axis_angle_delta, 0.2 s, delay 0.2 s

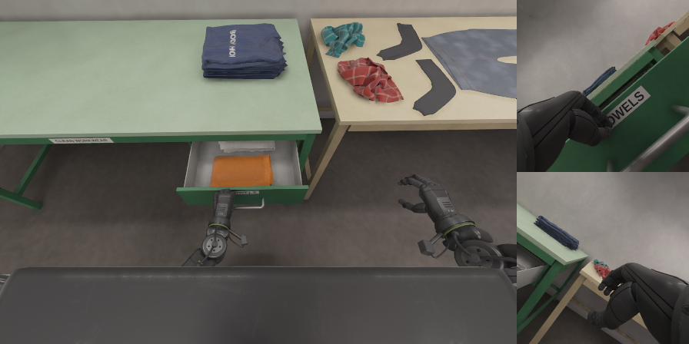R 339 -385 869, 56 13 -82, 83 0 56, 36, tips 13 15 104, 18 63 105, 3 63 105, -10 64 102, -23 66 92. L 397 89 712, 66 -8 -75, -75 5 -67, 0, tips 13 -34 104, 18 -42 105, 4 -36 103, -10 -38 100, -24 -43 92. Base. Head 0 60. Camera 115 -1 1366, 50 0 -87, 0 -100 0

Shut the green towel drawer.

right position: 0.1 0.0 0.0; rotation: 0.19 0.98 0.08 0.1; thumb: 0.0 0.0 0.0; index: 0.0 0.0 0.0; middle: 0.0 0.0 0.0; ring: 0.0 0.0 0.0; little: 0.0 0.0 0.0
left position: 4.3 -0.2 0.0; rotation: 0.49 -0.80 0.35 1.1; thumb: 0.0 -0.5 -0.1; index: -0.1 0.3 -0.1; middle: -0.1 -0.5 0.2; ring: 0.0 -0.4 0.2; little: 0.0 -0.1 0.0
base: 0.0 0.0 0.0
